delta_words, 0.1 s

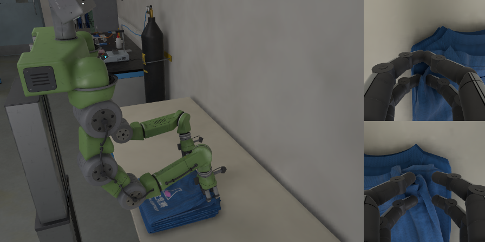R 118 878 1005, 18 96 22, 33 15 -93, 20, tips 18 -19 146, 18 18 146, -18 18 146, -18 -18 146. L 47 893 1229, 21 93 -29, 32 -34 -88, 0, tips 18 3 146, 18 -6 147, -18 -9 146, -18 8 145. Base. Camera 982, 0 46 89, 100 0 0

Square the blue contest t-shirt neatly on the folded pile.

R down 9 tipaway 0 open 3t500498501i500502501m500502501r500498501 L down 1t500471480i500543466m500540471r500461472 B500500500
